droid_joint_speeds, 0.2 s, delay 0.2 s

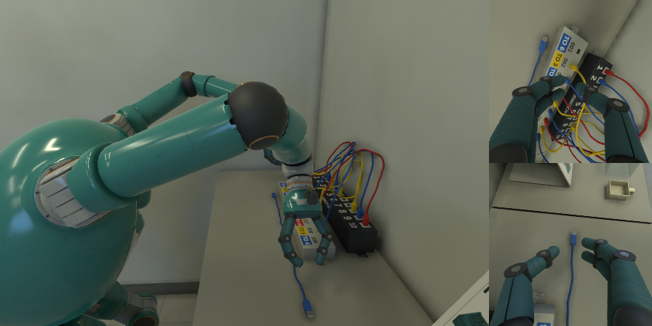R joints 143 59 -123 99 102 -96 -116, 498 -309 92, -16 -61 -78, -98 16 8, 33, tips 0 -26 145, 12 25 147, -12 25 147. L joints 143 59 -105 94 -87 64 74, 640 118 166, 45 -3 -89, 89 15 44, 15, tips 0 17 146, 12 -16 147, -12 -16 146. Torso joints 355. Base. Camera 226 -723 479, 29 90 -33, 95 -31 -1

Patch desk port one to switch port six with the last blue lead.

[-0.17, -0.16, -0.07, -0.13, -0.08, -0.18, -0.44, 0.74, 0.000, 0.000, 0.000, 0.000, 0.000, 0.000, 0.000, 0.000, 0.000, -0.02, -0.18, -0.12, 0.03, -0.11, 0.22, -0.38, 0.88, 0.000, 0.000, 0.000, 0.000, 0.000, 0.000, 0.000, 0.000, 0.000, 0.000, 0.000, 0.000, 0.00]
